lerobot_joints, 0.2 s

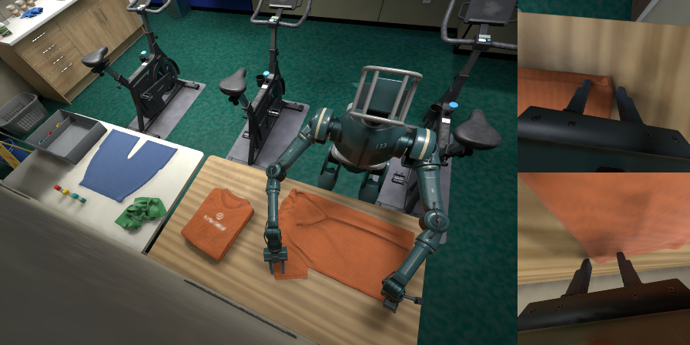R joints 63 28 -69 53 71 -40 -5, 710 -201 822, 60 30 -74, -43 90 1, 44. L joints 78 22 -93 41 -109 81 -76, 628 310 822, 4 31 -95, 99 -16 -1, 44. Torso joints 375. Base. Camera 867 -52 2079, -43 -32 -85, -41 90 -13
{"right_j1.pos": 63.1, "right_j2.pos": 28.0, "right_j3.pos": -69.2, "right_j4.pos": 53.0, "right_j5.pos": 71.0, "right_j6.pos": -39.9, "right_j7.pos": -5.3, "right_grip.pos": 40, "left_j1.pos": 78.2, "left_j2.pos": 21.9, "left_j3.pos": -93.4, "left_j4.pos": 41.1, "left_j5.pos": -109.2, "left_j6.pos": 81.1, "left_j7.pos": -76.2, "left_grip.pos": 40, "t1.pos": 375.4, "forward.pos": 0.0, "left.pos": 0.0, "turn_left.pos": 0.0}

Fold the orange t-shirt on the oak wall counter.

{"right_j1.pos": 63.1, "right_j2.pos": 27.9, "right_j3.pos": -69.2, "right_j4.pos": 52.7, "right_j5.pos": 71.0, "right_j6.pos": -39.8, "right_j7.pos": -5.5, "right_grip.pos": 40, "left_j1.pos": 78.2, "left_j2.pos": 21.8, "left_j3.pos": -93.4, "left_j4.pos": 41.0, "left_j5.pos": -109.2, "left_j6.pos": 81.1, "left_j7.pos": -76.2, "left_grip.pos": 40, "t1.pos": 375.3, "forward.pos": -0.1, "left.pos": -0.1, "turn_left.pos": 0.0}
